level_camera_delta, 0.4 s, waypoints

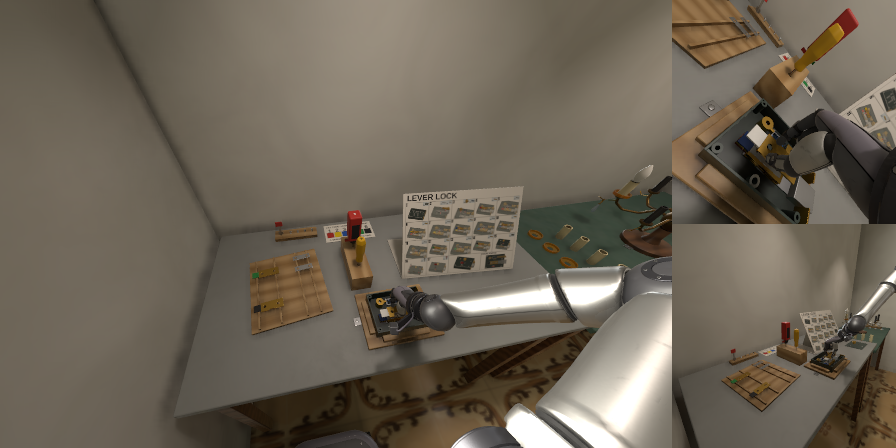R 169 618 305, -5 100 0, -18 -1 98, 8, tips 13 25 104, 13 54 105, 5 37 53, -9 36 47. Base. Camera 1510, 0 68 73, 100 0 0

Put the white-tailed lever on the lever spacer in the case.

R500502502498501499493t500508497i501491497m500500500r500500500 B500500500
